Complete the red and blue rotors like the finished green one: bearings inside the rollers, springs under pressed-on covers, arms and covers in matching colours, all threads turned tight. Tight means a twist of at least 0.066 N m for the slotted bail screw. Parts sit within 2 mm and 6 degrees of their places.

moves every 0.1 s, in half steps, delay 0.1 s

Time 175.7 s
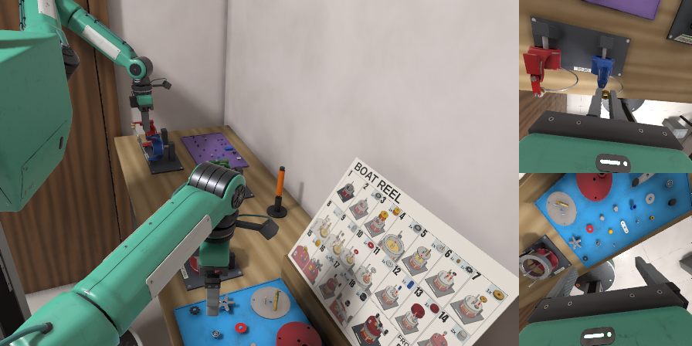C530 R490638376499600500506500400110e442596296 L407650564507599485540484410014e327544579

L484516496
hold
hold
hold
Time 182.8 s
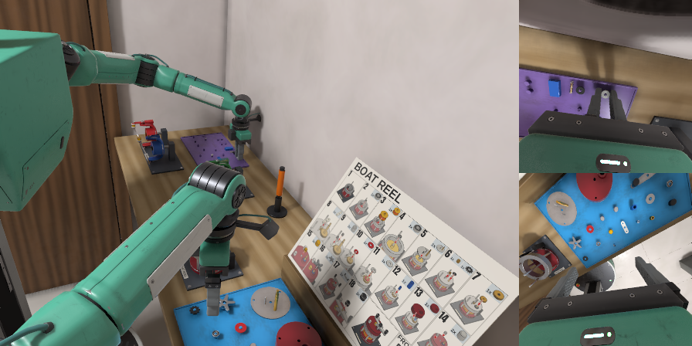C530 R490639376499600500506500400110e442596296 L494682584500600500541500409016e404601586

L496468498
L483462494
L464464491
L434460485
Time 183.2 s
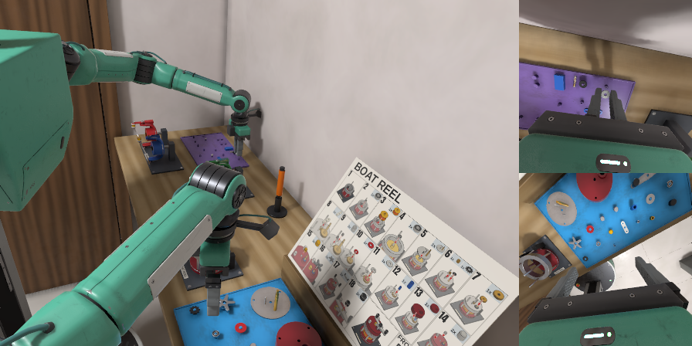C530 R490639376499600500506500400110e442596296 L492677583500600501541501409016e402599587

L407454480
L389450477
L381446475
L377444472
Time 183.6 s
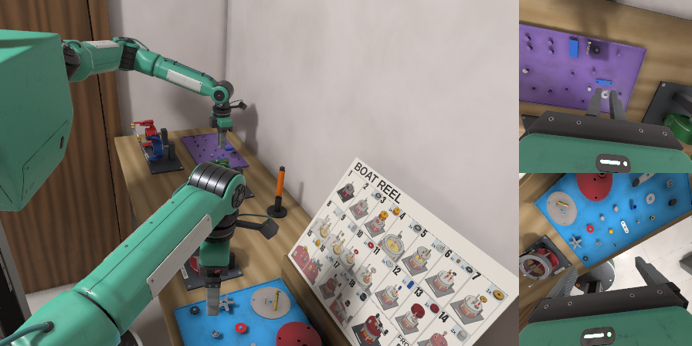C530 R490638376499600500506500400110e442596296 L473668579500600501541501409016e386590593

L379446471
L379446471
L379446471e400418491
L377448472
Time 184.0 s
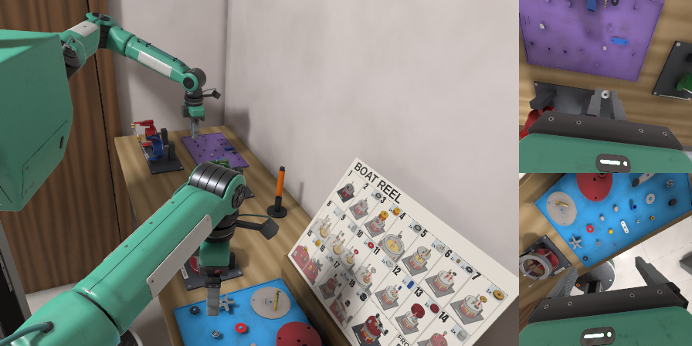C530 R490639376499600500506500400110e442596296 L448657574500600501541501409016e365572595

L374454471497500499500
L373468470491500496500
L374484467483500494500e393418447
L380500468477500493500e400432443
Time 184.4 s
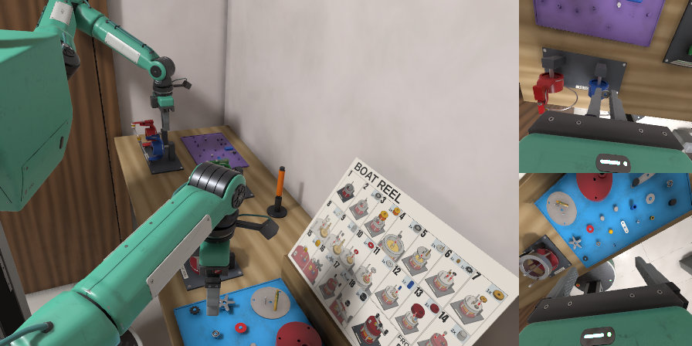C530 R490639376499600500506500400110e442596296 L422649568502600497541496409016e343554589

L395514471476500491500e416452447
L428522480482500492500
L458526487488500495500
L484516496
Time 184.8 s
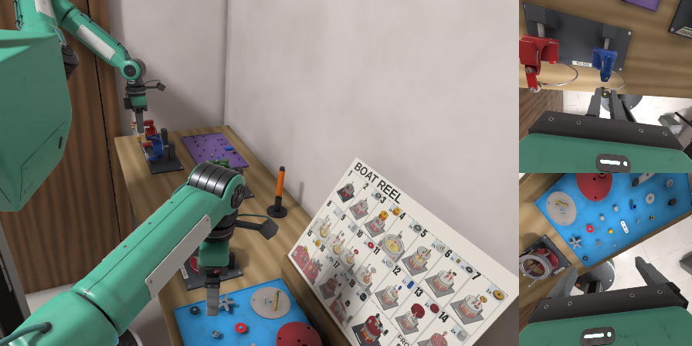C530 R490638375499600500506500400110e442596296 L404652563508598482540481410016e326543578

L495506499
hold
hold
L497502499
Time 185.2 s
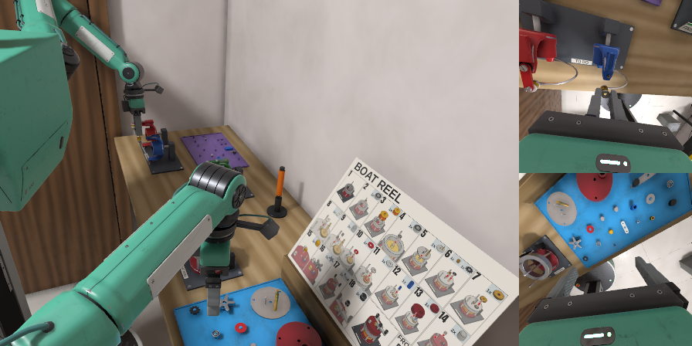C530 R490639376499600500506500400110e442596296 L403654562508598481540479411016e325543578

L497508499
hold
L498502497
hold
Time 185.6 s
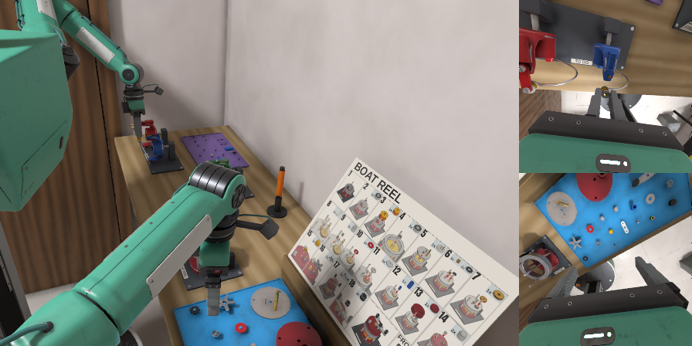C530 R490639376499600500506500400110e442596296 L403655562508598481540479411016e326543578

L499500494503500501500
L498500497510500506500
L498500497519500509500
L496502498525500511500
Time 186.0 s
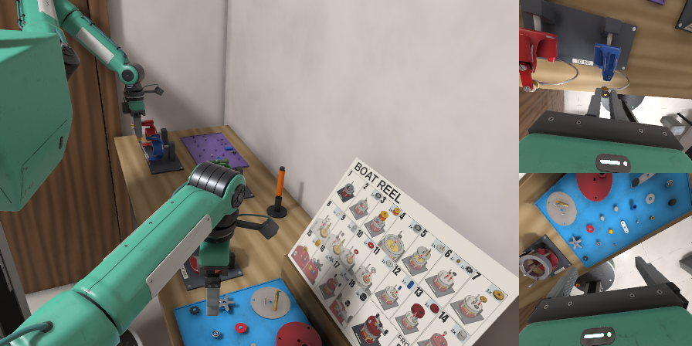C530 R490638376499600500506500400110e442596296 L403655562506599486540485410016e327543579

L497502499525500511500
L497500499516500507500
hold
hold
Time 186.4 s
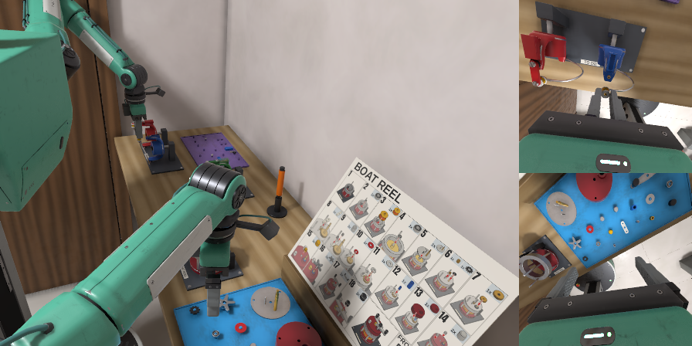C530 R490639376499600500506500400110e442596296 L403655562500600500541500409016e332543581

hold
L497500499
L497504499
L497506499500500500510
L497504499500500500506
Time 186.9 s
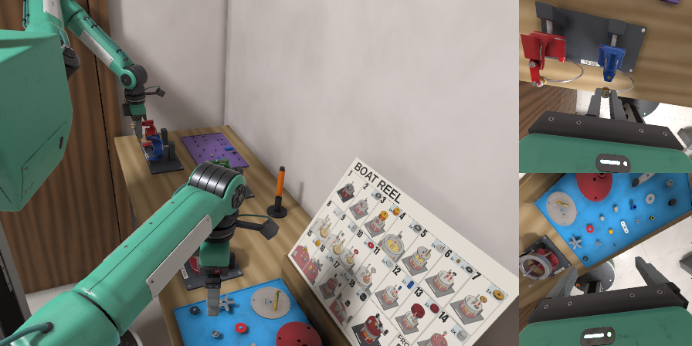C530 R490639376499600500506500400110e442596296 L403656562500600500541500409016e332543581

hold
hold
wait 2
L499480498
L505464501
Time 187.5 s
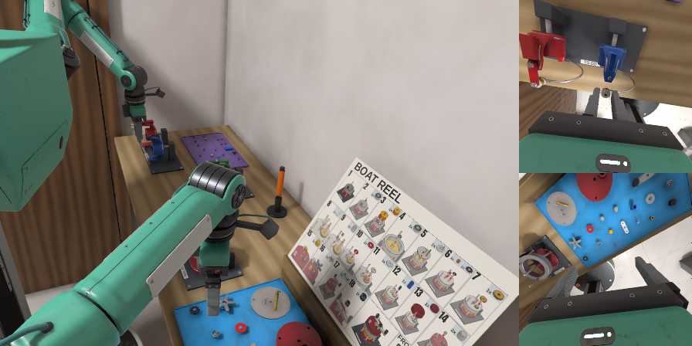C530 R490639376499600500506500400110e442596296 L403657562500600500541500409022e333543582

L529462511e501508502
L559470521e521532520
L592482534e553554539
L613494543e578566547
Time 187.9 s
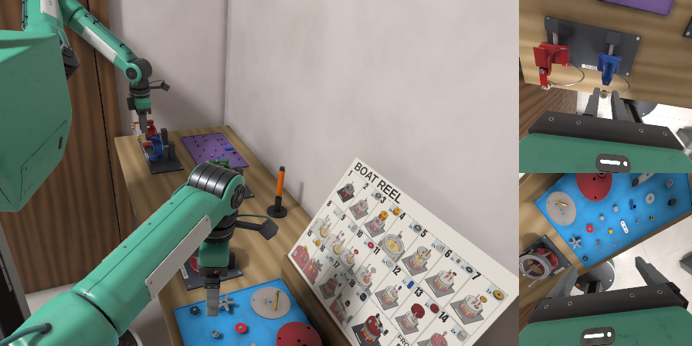C530 R490639375499600500506500400110e442596296 L409650565500600500541500409022e333545582

L621512545e593578548
L617528543500500500500
L617540543
L613550543
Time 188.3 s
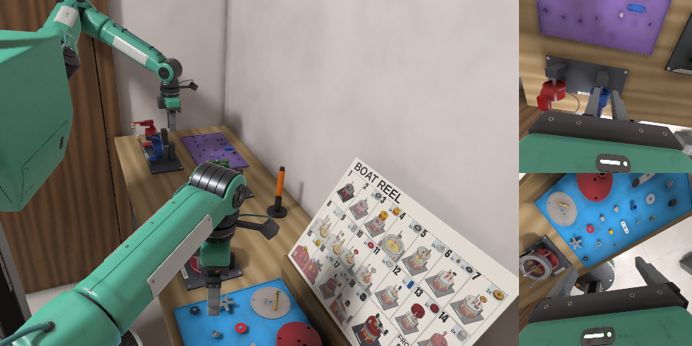C530 R490639376499600499506500400110e442596296 L433652574499600500541500409022e350560592

L613554543
L613556543
L613554543
L613554543
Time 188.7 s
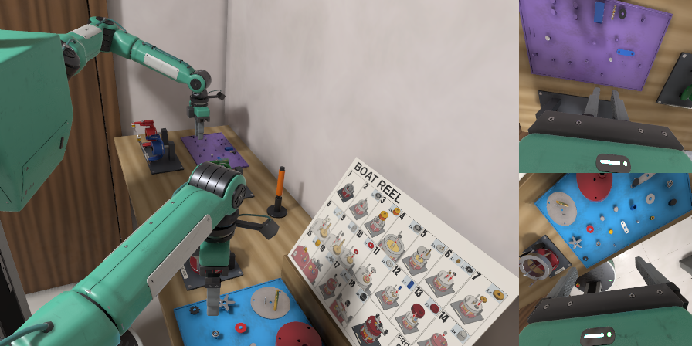C530 R490638376499600499506500400110e442596296 L458663583499600499541500409022e370577595

L610554542
L604550539e602566473
L581540532
L558526524
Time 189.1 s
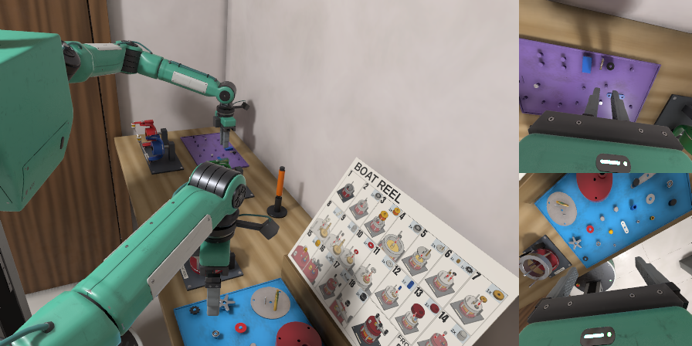C530 R490639376499600499506499400110e442596296 L481674591499600499541500409022e391594591

L526512513
hold
hold
L497498499
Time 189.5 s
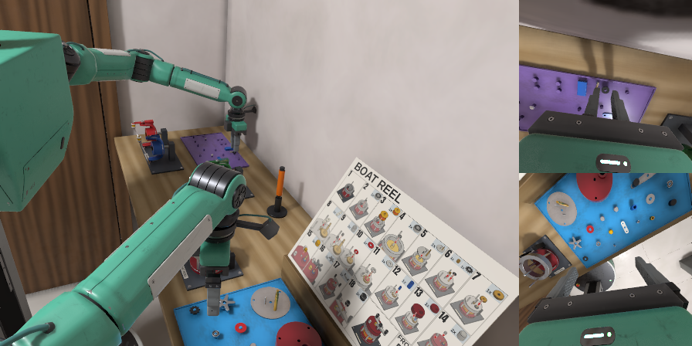C530 R490638376499600499506500400110e442596296 L489678595499600500541500409022e399598588

L499500498
L499508498
L499516498
L497518499
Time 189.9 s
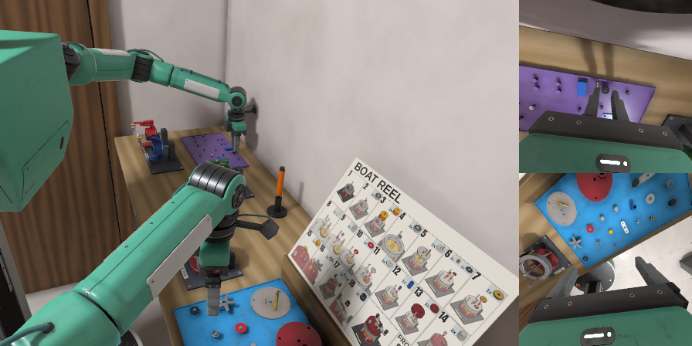C530 R490639376499600500506500400110e442596296 L489679595500600500541500409022e399598588

L497514499
L497506499
hold
hold
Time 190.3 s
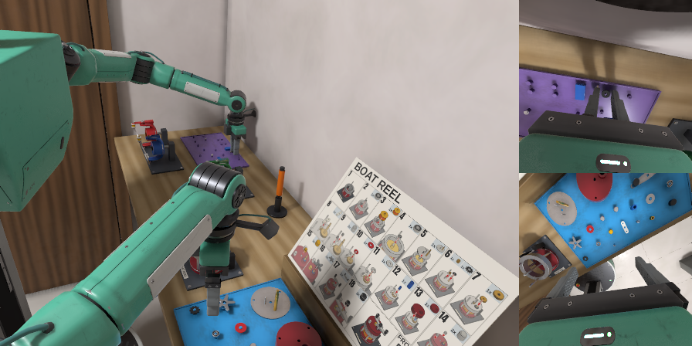C530 R490639376499600500506500400110e442596296 L489682595500600500541500409022e400599588

L499496498500500500478
hold
L499498498
hold
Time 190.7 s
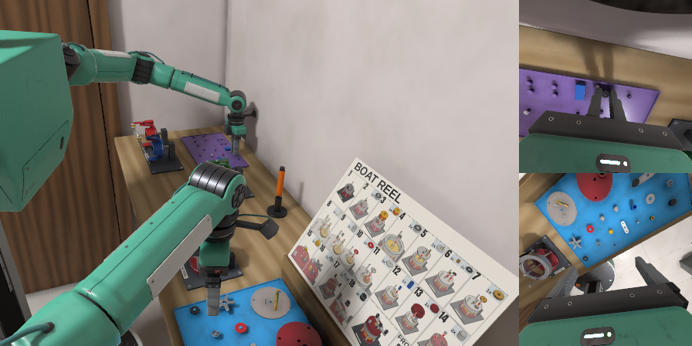C530 R490639376499600500506500400110e442596296 L489682595500600500541500409015e400599588

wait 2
L496482498
L494466497
L483460494
L463462484
L433458477
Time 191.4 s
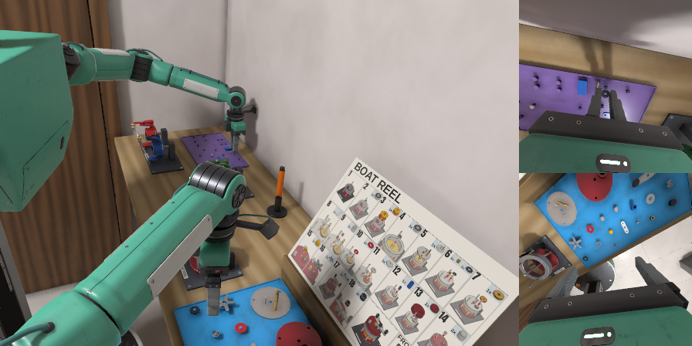C530 R490639376499600499506500400110e442596296 L488677594500600500541500409015e397597589

L406452467
L387446462497500499500
L380444457
L380442457497500499500
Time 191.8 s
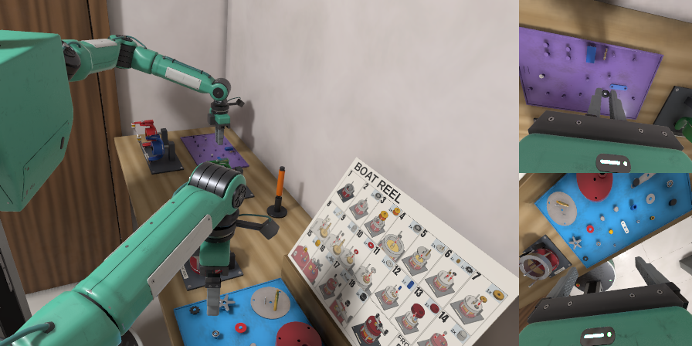C530 R490638376499600500506500400110e442596296 L470668588500600500541500409015e381586594

L382442456497500499500
L382444456496500500500
L380444457496500500500e403416480
L378450458495500499500e397418470
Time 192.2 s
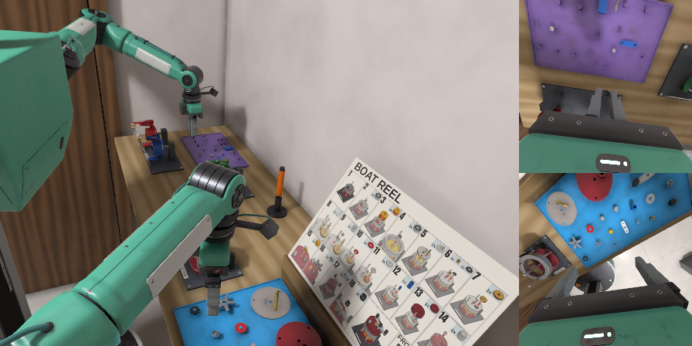C530 R490639376499600500506500400110e442596296 L446657579501600499541498409015e359567594

L377456456491500496500
L383482455483500494500
L395506455476500491500
L425522467479500492500
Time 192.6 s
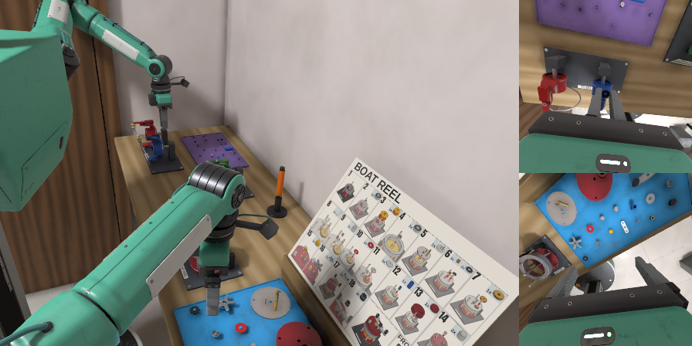C530 R490638376499600500506500400110e442596296 L421649570504600492541491409015e338549586

L458526483487500494500
L483518494495500499500
hold
hold
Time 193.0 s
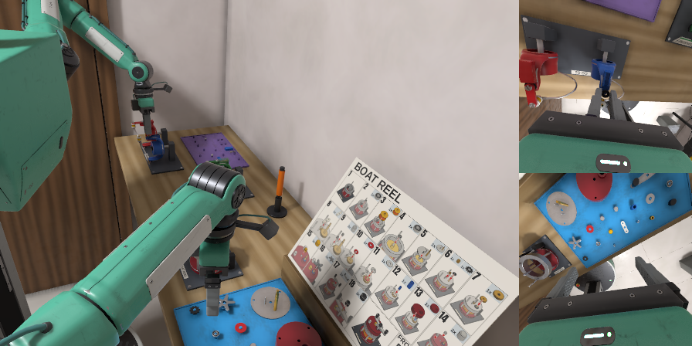C530 R490639376499600500506500400110e442596296 L410654566508598481540480411015e331545581

hold
L497504499
L497510499
L499508498
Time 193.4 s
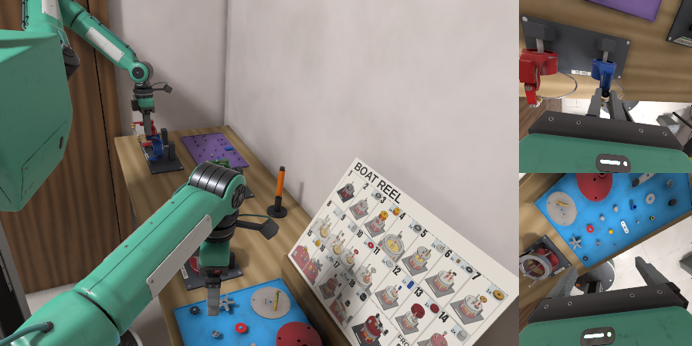C530 R490638376499600500506500400110e442596296 L410654566508598481540480411015e331545582

hold
L500500496
L500500496
L498500497510500506500e510506506
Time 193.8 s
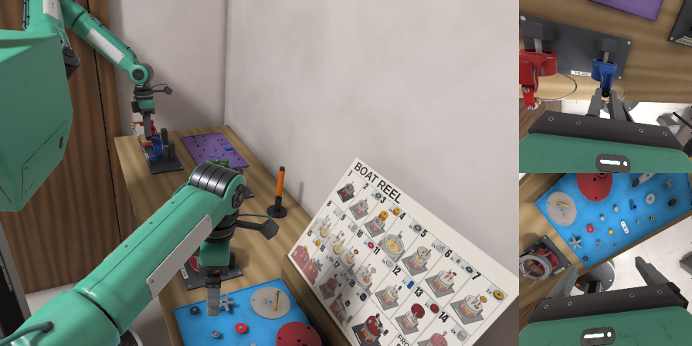C530 R490639376499600500506500400110e442596296 L410655566508598481540480411015e332545582

L499500498519500509500
L497500499525500511500
L498500501525500511500
L498498501516500507500
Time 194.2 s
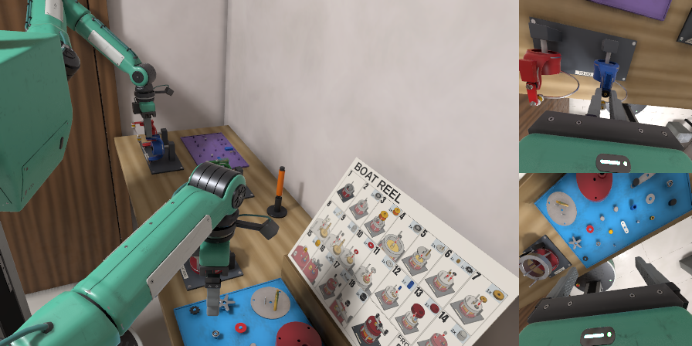C530 R490639376499600500506500400110e442596296 L410656566503600493541492409015e335546584

hold
L497498499502500499500
hold
hold
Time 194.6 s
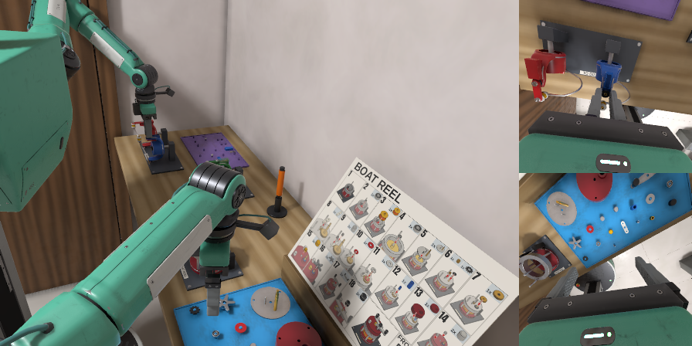C530 R490638376499600500506500400110e442596296 L410656566500600500541500409015e337546585

hold
L497502499
L497504499500500500510
L497504499500500500507
hold
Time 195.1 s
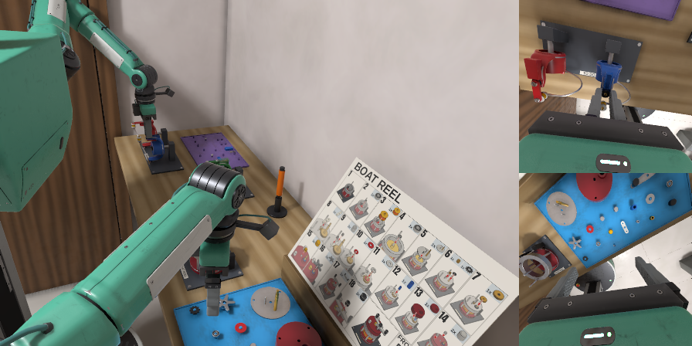C530 R490639376499600500506500400110e442596296 L410656566500600500541500409021e338546585

hold
L499498498
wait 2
L499480498
L504462500500504500493
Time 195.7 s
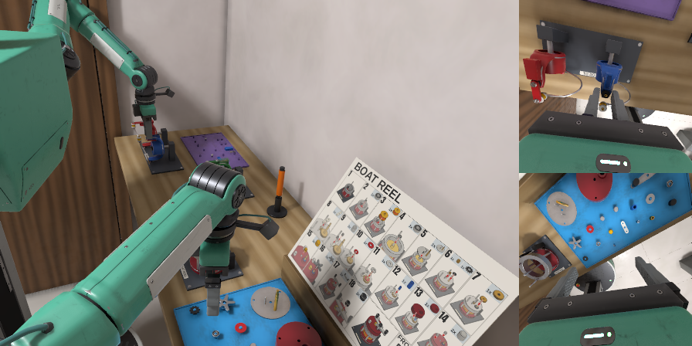C530 R490639376499600500506500400110e442596296 L410657566500600500541500409022e338546585

L531460505500520500500
L560470511500538500500
L586486520500550500500
L596498522500556500500
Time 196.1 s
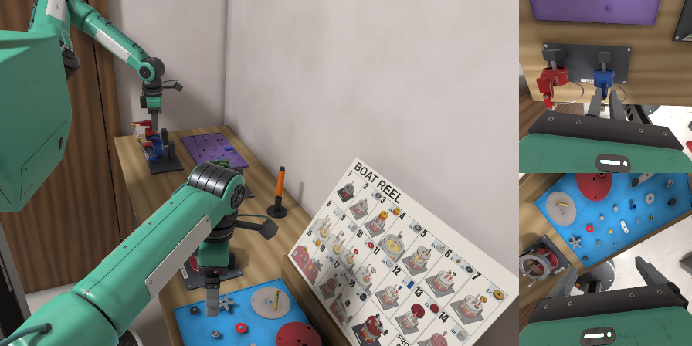C530 R490638375499600500506500400110e442596296 L419649568500600500524500403015e339547586

L591516521500558500500
L579530516500558500500
L582546517502562499500
L595560521502570499500
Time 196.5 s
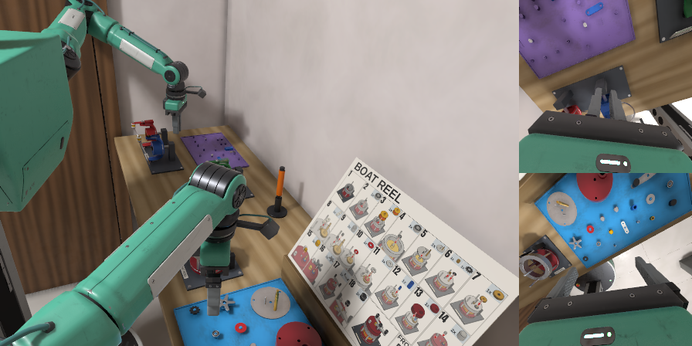C530 R490639376499600499506500400110e442596296 L435653572499600500488499401015e353560592

L604568523500576500500
L609570524500578500500
L606568524502576499500
L601562522501572497500e590580487
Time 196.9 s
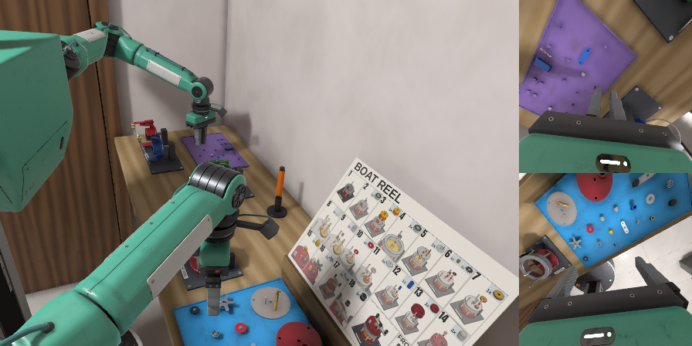C530 R490639376499600499506500400110e442596296 L460668577499600500434499425015e372579595

L580550518501560497500e573556485
L556532513501542497500
L529516506503522498500
hold
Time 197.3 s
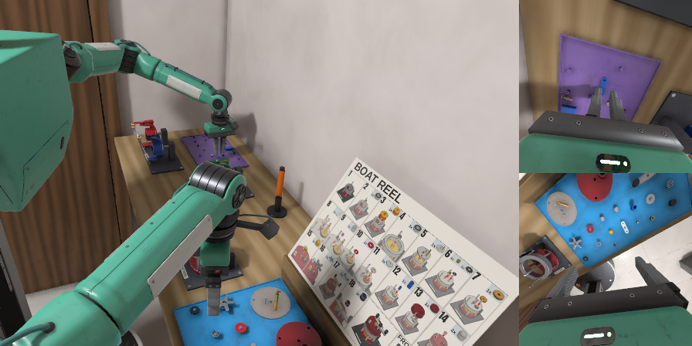C530 R490639376499600499506500400110e442596296 L475678581499600499411499455015e387592592

hold
hold
L497510499
L499524498
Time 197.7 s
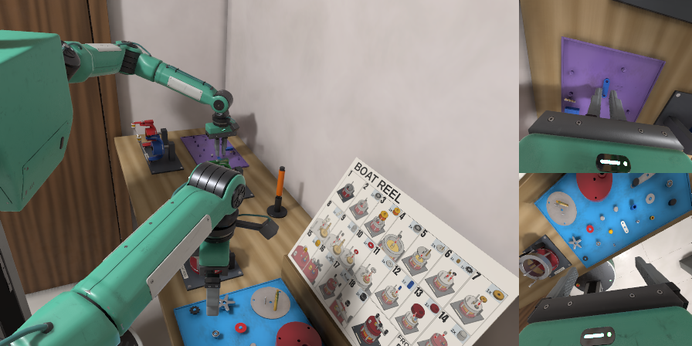C530 R490638376499600500506500400110e442596296 L475678581500600501410500456015e388593592

L498528497
L497520499
L497510499
hold
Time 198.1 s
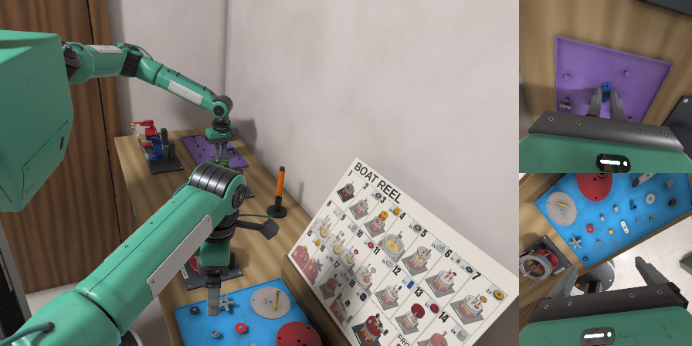C530 R490639376499600500506500400110e442596296 L475684581500600501410500456015e389595591

hold
L497496499500500500485
hold
hold
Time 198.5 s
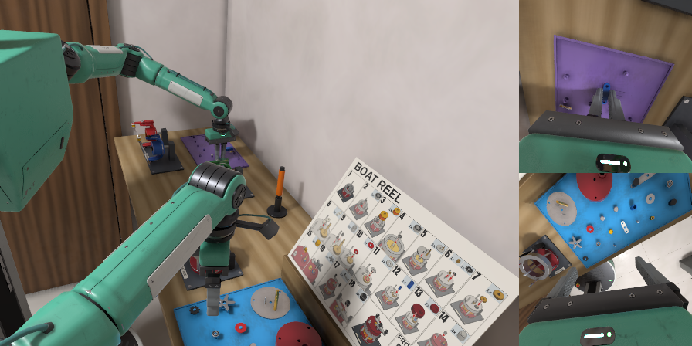C530 R490639376499600500506500400110e442596296 L475684581500600501410500456011e389595591

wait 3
L499484498
L499470498
L495460499
L486460496500498500500
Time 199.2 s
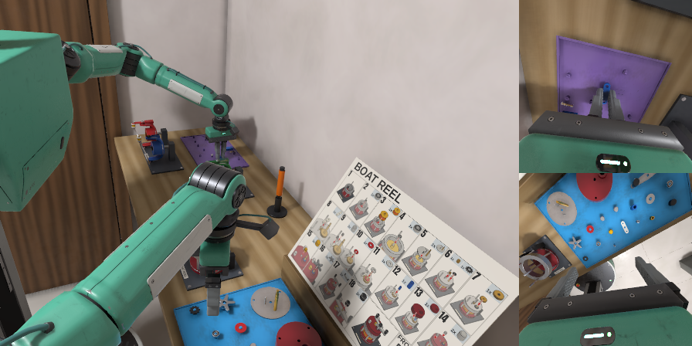C530 R490639376499600499506500400110e442596296 L475681581500600501410500456011e388594592

L470458492500482500500
L449456488500464500500
L424448482498448501500
L406436478498438501500
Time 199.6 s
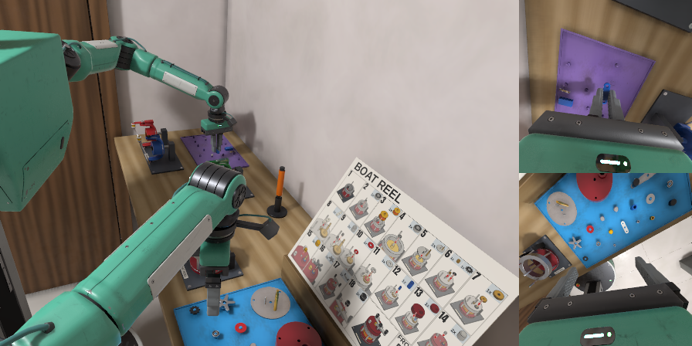C530 R490639376499600500506500400110e442596296 L470673579500600501417500444011e382588593

L396430477500432500500
L396430477500432500500
L397432474498432501500
L403436476498434501500
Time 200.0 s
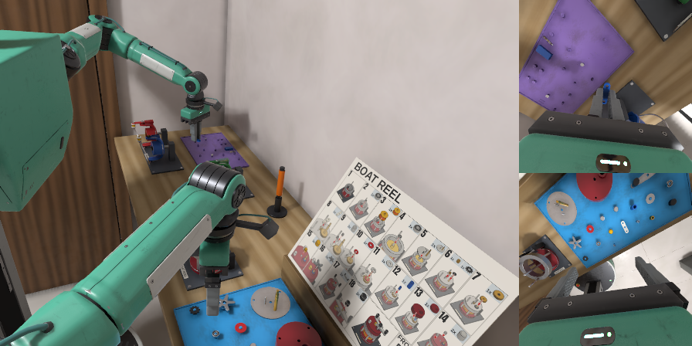C530 R490638376499600500506500400110e442596296 L449660575500600501451501413011e364572595

L408450477496440500500e422430478
L412464480492444498500e419438473
L405480477486442496500
L396494473482440497500
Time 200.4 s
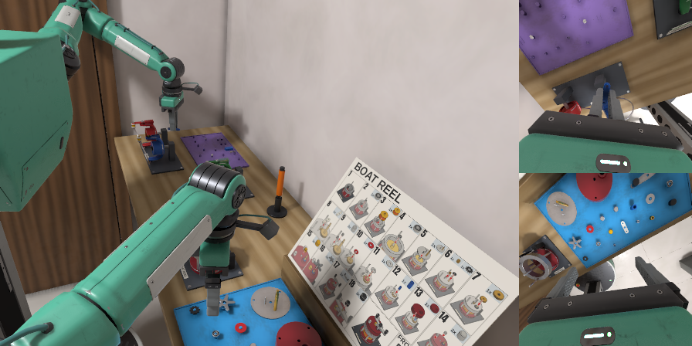C530 R490639376499600500506500400110e442596296 L431649571501600498493498400011e347556590

L398506472477444497500
L409514475477450497500
L442520483483466498500
L469524490490482499500
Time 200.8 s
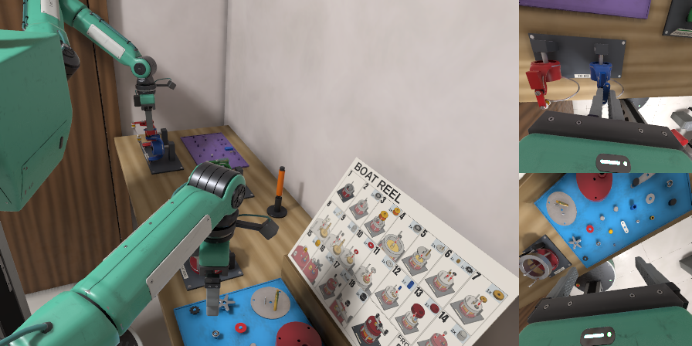C530 R490638376499600500506500400110e442596296 L410650565507599485532484407011e331542581

L486516496
L495506499
hold
L497498499500500500500
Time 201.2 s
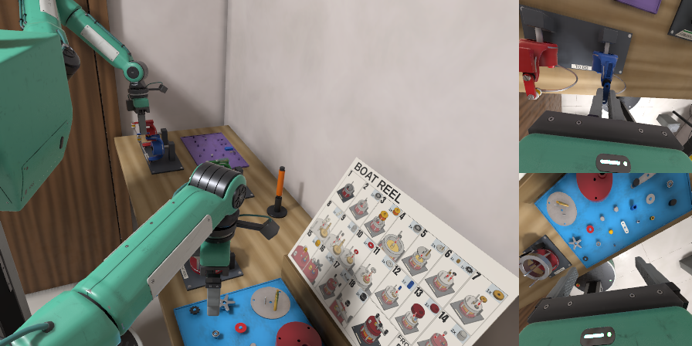C530 R490639376499600500506500400110e442596296 L406654564508598481540479411011e329541579

hold
hold
L500502500
L502506499
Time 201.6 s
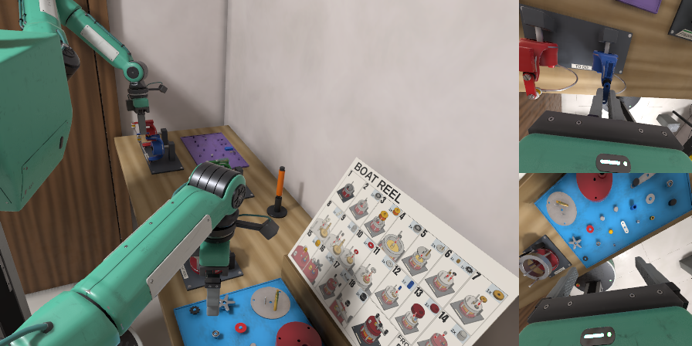C530 R490639376499600500506500400110e442596296 L406654564508598481540479411011e329541579

L501506497
L500502496
L499500494
L500500496503500501500
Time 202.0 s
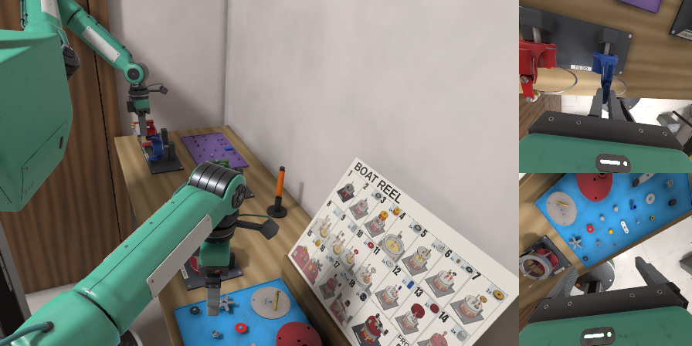C530 R490639376499600500506500400110e442596296 L407655564508598481540479411011e330542580

L500500496510500506500
L498500497519500509500e522504510
L498500497525500511500
L499502498524500509500
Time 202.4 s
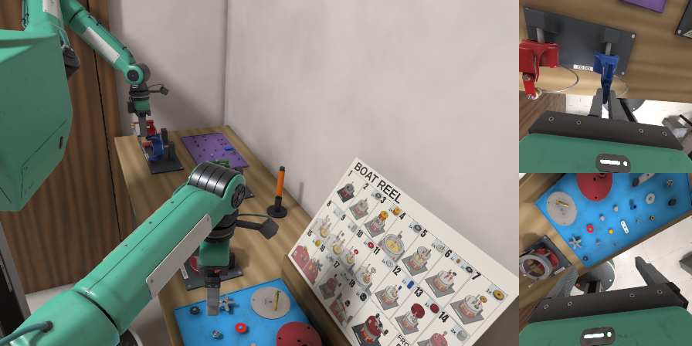C530 R490639376499600499506500400110e442596296 L407655564504599488541488409011e333542581

L497502499516500507500
hold
hold
hold
